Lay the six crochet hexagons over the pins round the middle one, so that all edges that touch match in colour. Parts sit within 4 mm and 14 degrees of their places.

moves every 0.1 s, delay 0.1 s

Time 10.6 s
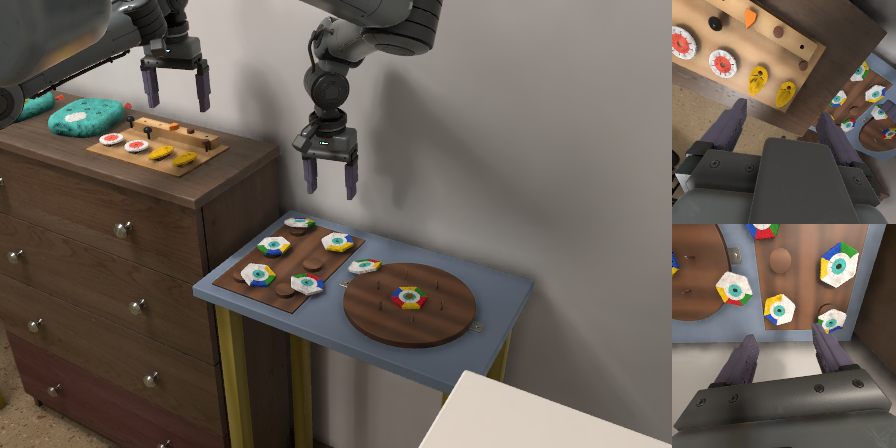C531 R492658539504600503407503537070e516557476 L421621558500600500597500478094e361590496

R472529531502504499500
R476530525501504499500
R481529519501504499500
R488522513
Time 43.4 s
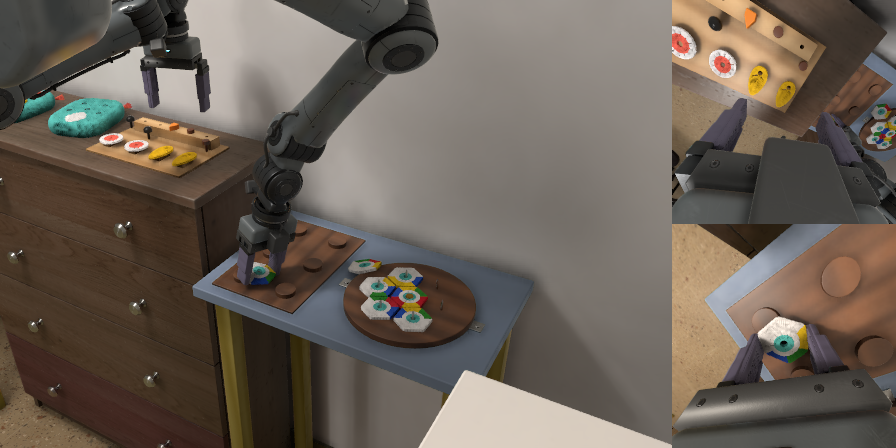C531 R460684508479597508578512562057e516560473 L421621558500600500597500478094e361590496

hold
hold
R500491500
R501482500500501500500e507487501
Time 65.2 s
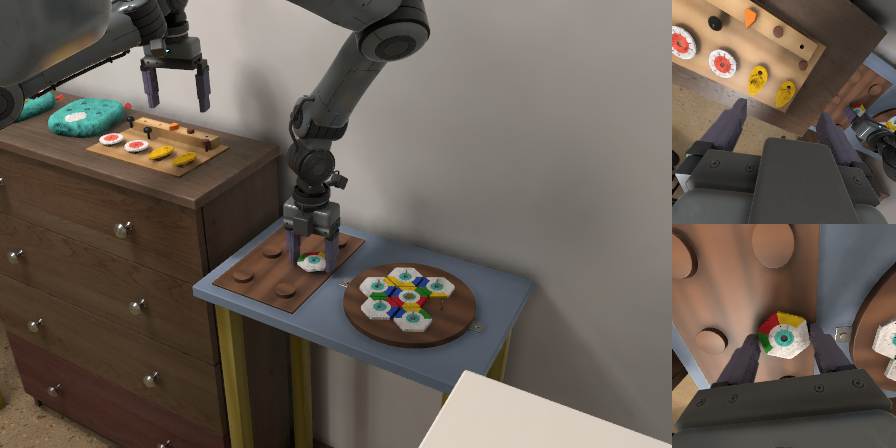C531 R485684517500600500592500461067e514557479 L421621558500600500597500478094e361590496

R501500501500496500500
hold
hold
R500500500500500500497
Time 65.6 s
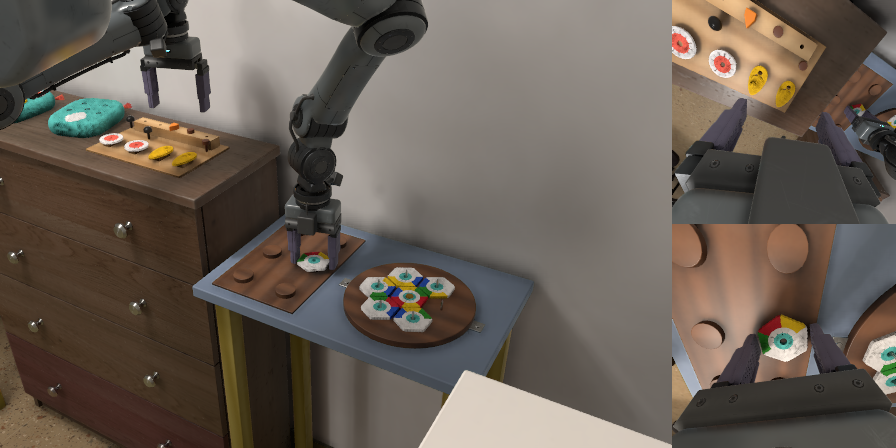C531 R486684518500600500596500472064e513557480 L421621558500600500597500478094e361590496

hold
R500500500500500500497
hold
hold
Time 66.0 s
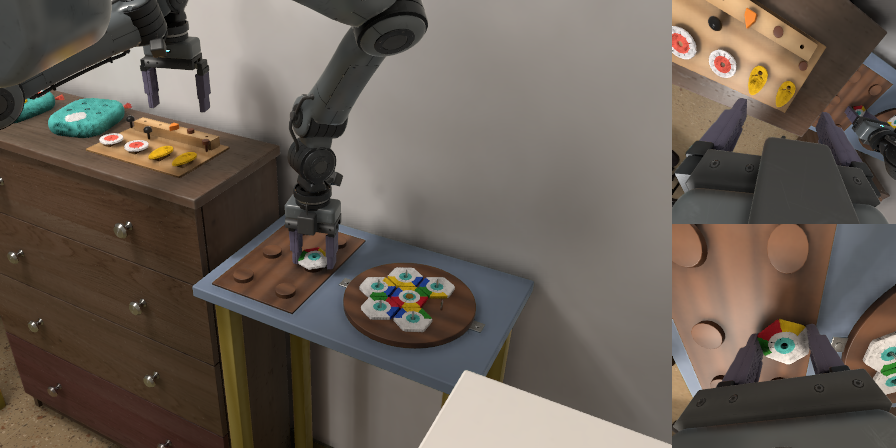C531 R486684518500600500596500472058e513557480 L421621558500600500597500478094e361590496

hold
hold
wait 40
R500491500
R500482499
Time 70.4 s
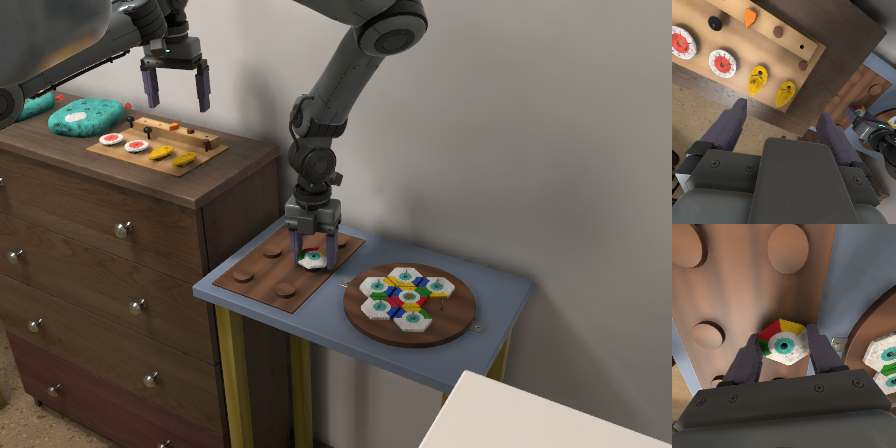C531 R486684518500600500596499472058e513557480 L421621558500600500597500478094e361590496

R504477498500499500500
R507477495500496500500
R514482491500492500497
R521489486500489500490
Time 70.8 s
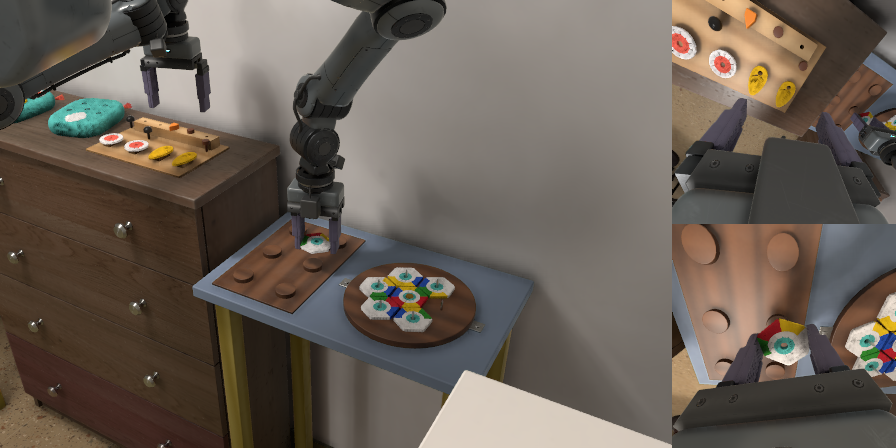C531 R488674517501600500597500476058e518550478 L421621558500600500597500478094e361590496

R529495481500487500490
R535499477499486500500
R538500475500485500509
R538500475500485501500
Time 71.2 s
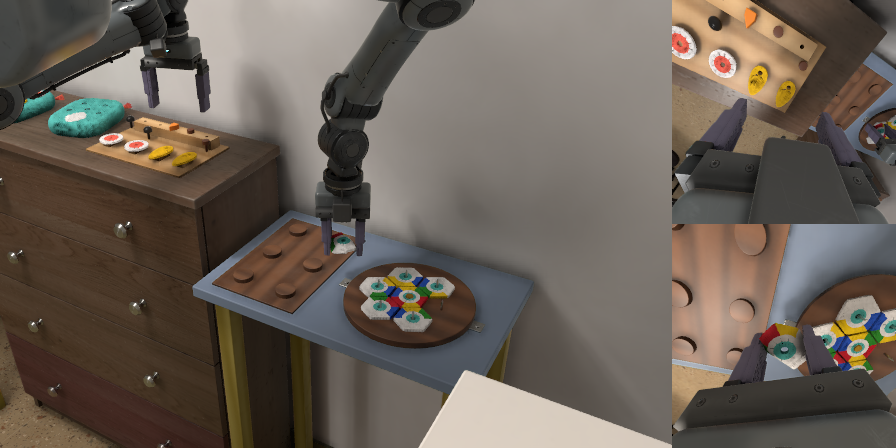C531 R501672508501600500600499496048e526545470 L421621558500600500597500478094e361590496

R538500475500485500500e514493474
R538500476500485500500e513494472
R538501475500485500500e511498472
R538503475500486500500
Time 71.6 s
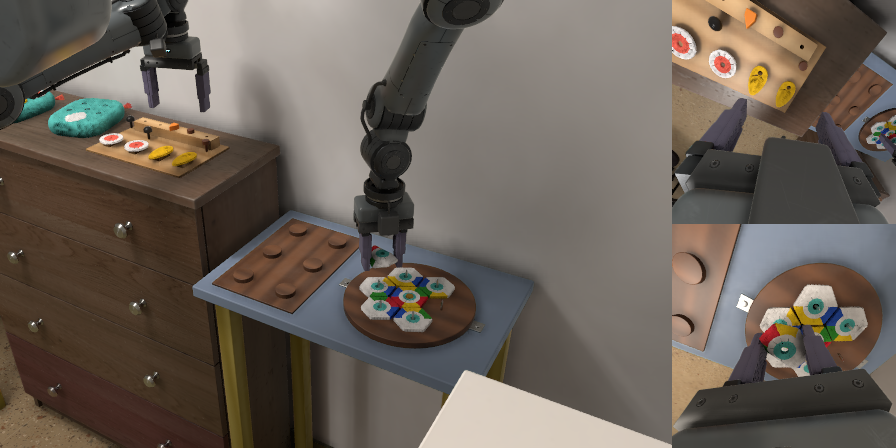C531 R518672497500600500598500520048e532541458 L421621558500600500597500478094e361590496

R538505476500486500500
R537506477500485500500
R532508479500486500500e503503483
R525509484500488500500e501505489
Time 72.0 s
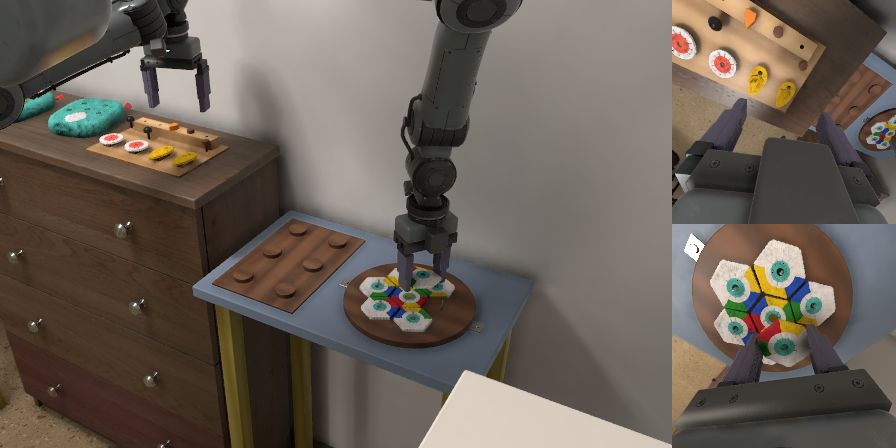C531 R535674486500600500591500541057e536540449 L421621558500600500597500478094e361590496

R516507489500491500500
R509504496500494500500
R504502498
R501501499
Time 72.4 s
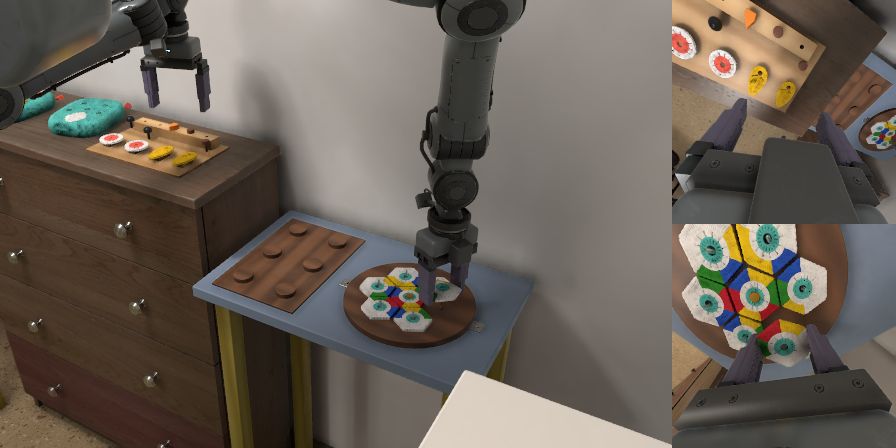C531 R541677482500600500586500552057e536541446 L421621558500600500597500478094e361590496

hold
hold
R500504501
R501509501501500500500
R500511500
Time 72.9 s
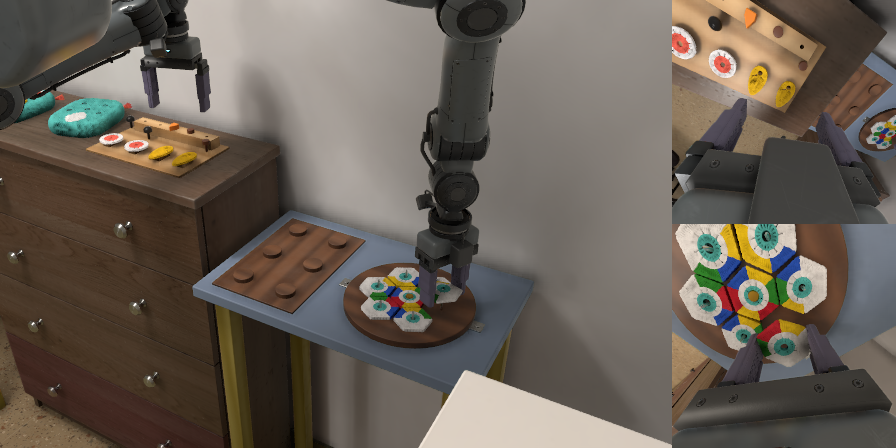C531 R542678482500600500586500552057e535542446 L421621558500600500597500478094e361590496

R501510499
R500507501
R500505500500500500513
hold
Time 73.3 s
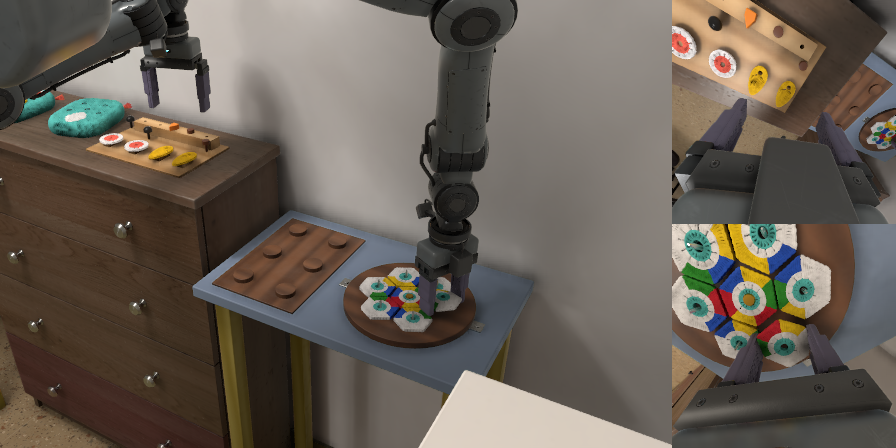C531 R542682482500600501586500552057e534545448 L421621558500600500597500478094e361590496

hold
hold
hold
hold
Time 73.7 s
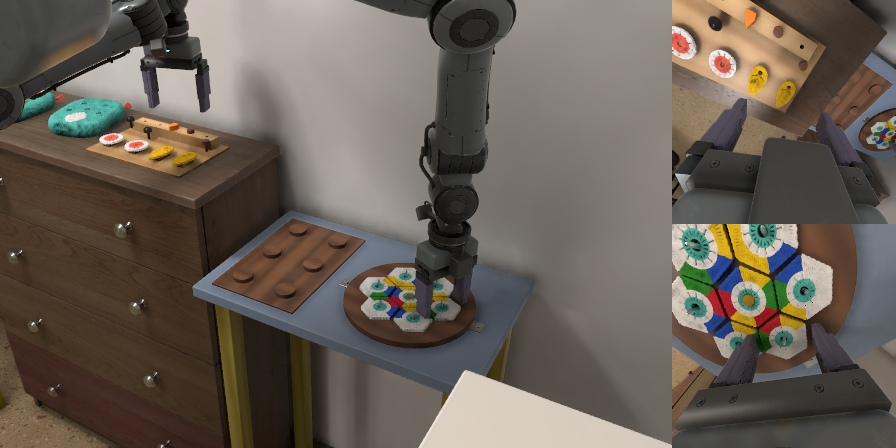C531 R542683482500600501586500552070e534546448 L421621558500600500597500478094e361590496

R500495500
R500489500
R501480500
R500472500500500500524
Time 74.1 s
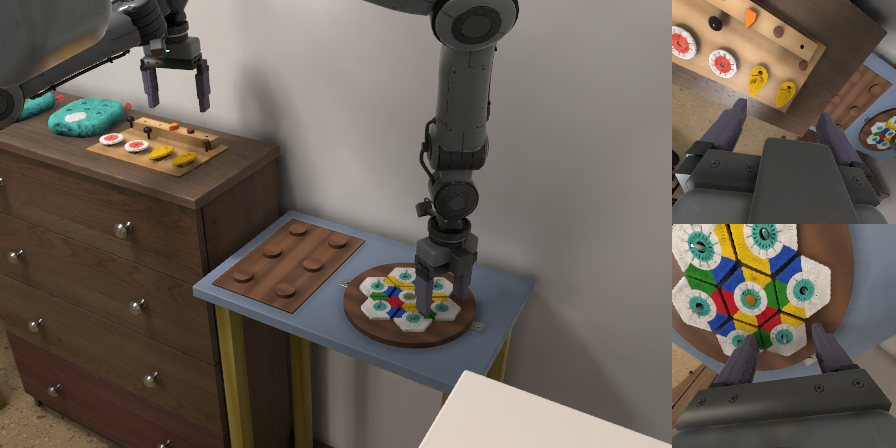C531 R541680482500600501586500552070e535544447 L421621558500600500597500478094e361590496

R498466502
R495463503
R490462506
R486463508
